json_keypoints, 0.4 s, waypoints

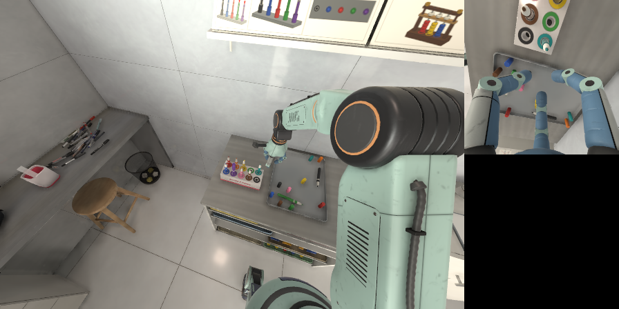R 500 186 181, 0 2 -100, 97 -23 -1, 35, tips 0 -25 147, 22 13 147, -22 13 147. Base. Camera 41 233 787, 58 19 -79, 31 -95 0
{"arm": {"points": [500.4, 184.1, 300.5, 473.6, 192.2, 180.7, 526.7, 179.7, 180.4], "thumb": [0.0, -25.4, 147.0], "index": [21.6, 12.6, 146.6], "middle": [-22.0, 12.6, 146.7]}, "base": [0.0, 0.0, 0.000]}

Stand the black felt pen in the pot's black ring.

{"arm": {"points": [530.1, 89.8, 286.6, 503.7, 83.4, 166.6, 555.7, 97.6, 166.5], "thumb": [0.0, -25.5, 147.0], "index": [21.6, 12.1, 146.7], "middle": [-22.0, 12.0, 146.8]}, "base": [-0.2, -0.1, 0.000]}
